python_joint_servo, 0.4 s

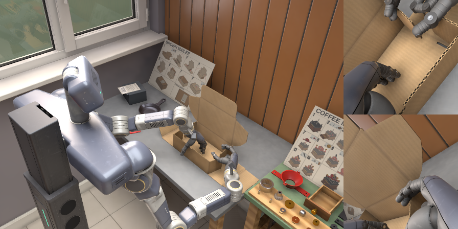R joints 47 26 -35 68 101 -59 -6, 581 -185 85, 15 98 -13, 99 -14 7, 48, tips 17 16 124, 23 79 125, 10 79 125, -10 41 65, -21 39 59. L joints -6 55 -48 67 28 -85 28, 534 -69 31, -22 9 -97, -90 38 24, 96, tips 15 10 123, 21 -106 124, 4 -107 125, -12 -107 122, -28 -103 103. Torso joints 447. Base. Camera -393 -818 1175, 57 55 -61, 70 -72 1
right.servo_j([0.826, 0.446, -0.617, 1.194, 1.759, -1.034, -0.106])
right.gripper.move(0.048)
right.move_thumb(0.017, 0.016, 0.124)
right.move_index(0.023, 0.079, 0.125)
right.move_middle(0.010, 0.079, 0.125)
right.move_ring(-0.010, 0.041, 0.065)
right.move_little(-0.021, 0.039, 0.059)
left.servo_j([-0.108, 0.954, -0.845, 1.162, 0.493, -1.482, 0.481])
left.gripper.move(0.096)
left.move_thumb(0.015, 0.010, 0.123)
left.move_index(0.021, -0.106, 0.124)
left.move_middle(0.004, -0.107, 0.125)
left.move_ring(-0.012, -0.107, 0.122)
left.move_little(-0.028, -0.103, 0.103)
torso.move(0.447)
base.move(0.000, 0.000, 0.000)

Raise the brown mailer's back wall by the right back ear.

right.servo_j([0.822, 0.449, -0.621, 1.175, 1.753, -1.035, -0.091])
right.gripper.move(0.050)
right.move_thumb(0.015, 0.015, 0.124)
right.move_middle(0.006, 0.079, 0.125)
left.servo_j([-0.115, 0.983, -0.828, 1.162, 0.527, -1.552, 0.467])
left.move_thumb(0.015, 0.008, 0.123)
left.move_middle(0.002, -0.107, 0.126)
left.move_ring(-0.012, -0.106, 0.122)
left.move_little(-0.028, -0.104, 0.103)
torso.move(0.446)
